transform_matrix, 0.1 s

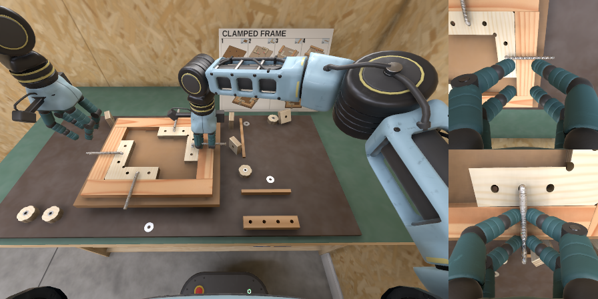R 490 54 95, 0 0 -100, 100 0 0, 2, tips 19 -9 131, 19 10 131, -19 10 131, -19 -9 131. L 448 346 197, 0 0 -100, 0 100 0, 17, tips 19 17 131, 19 -17 131, -19 -17 131, -19 16 131. Base. Head 0 52. Camera 129 2 528, 61 0 -79, 0 -100 0
right matrix: -0.004 1.000 0.001 0.490 1.000 0.004 0.001 0.054 0.001 0.001 -1.000 0.095; gripper: 0.002; thumb: 0.019 -0.009 0.131; index: 0.019 0.010 0.131; middle: -0.019 0.010 0.131; ring: -0.019 -0.009 0.131
left matrix: -1.000 0.001 -0.001 0.448 0.001 1.000 -0.001 0.346 0.001 -0.001 -1.000 0.197; gripper: 0.017; thumb: 0.019 0.017 0.131; index: 0.019 -0.017 0.131; middle: -0.019 -0.017 0.131; ring: -0.019 0.016 0.131
base: 0.000 0.000 0.000
head: -0.001 0.907

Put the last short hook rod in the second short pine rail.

right matrix: -0.003 1.000 0.001 0.490 1.000 0.003 0.002 0.054 0.002 0.001 -1.000 0.094; gripper: 0.000; thumb: 0.019 -0.008 0.130; index: 0.019 0.008 0.130; middle: -0.019 0.009 0.130; ring: -0.019 -0.007 0.130
left matrix: -1.000 0.000 0.000 0.448 0.000 1.000 -0.001 0.346 0.000 -0.001 -1.000 0.198; middle: -0.019 -0.017 0.132
head: 0.001 0.908
